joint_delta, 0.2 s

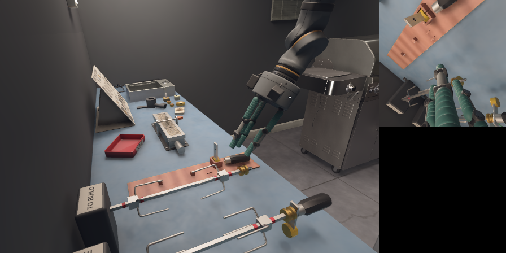R joints 0 69 39 132 -69 -33 108, 469 -282 145, 52 -7 -85, -85 -1 -52, 37. Torso joints 924. Base. Camera 771 155 448, -31 -85 -42, -93 36 -5

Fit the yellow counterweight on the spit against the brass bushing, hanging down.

R607509575456465358500500
